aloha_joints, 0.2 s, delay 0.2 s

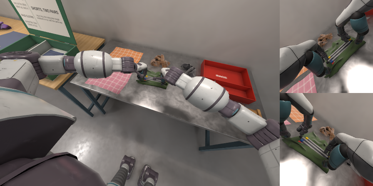R joints 72 28 -78 105 21 -69 62, 689 72 59, 10 3 -99, 95 29 10, 30, tips 21 33 153, 29 83 154, 6 83 154. L joints 71 61 -77 117 27 -55 63, 659 233 69, 10 -2 -99, -98 14 -10, 30, tips 21 -33 153, 30 -83 154, 6 -83 154. Torso joints 513. Base. Head 24 57. Camera 156 28 671, 49 22 -84, 41 -91 0
[1.231, 1.068, -1.343, 2.043, 0.470, -0.957, 1.103, 0.25, 0.021, -0.033, 0.153, 0.030, -0.083, 0.154, 0.006, -0.083, 0.154, 1.262, 0.483, -1.361, 1.829, 0.367, -1.210, 1.089, 0.25, 0.021, 0.033, 0.153, 0.029, 0.083, 0.154, 0.006, 0.083, 0.154, 0.513, 0.000, 0.000, 0.000, 0.421, 1.001]

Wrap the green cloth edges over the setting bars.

[1.180, 1.079, -1.319, 2.061, 0.323, -0.912, 1.183, 0.25, 0.021, -0.033, 0.153, 0.031, -0.083, 0.155, 0.006, -0.082, 0.155, 1.212, 0.479, -1.381, 1.829, 0.195, -1.164, 1.177, 0.25, 0.022, 0.033, 0.153, 0.029, 0.083, 0.154, 0.006, 0.084, 0.154, 0.513, 0.000, 0.000, 0.000, 0.420, 1.001]
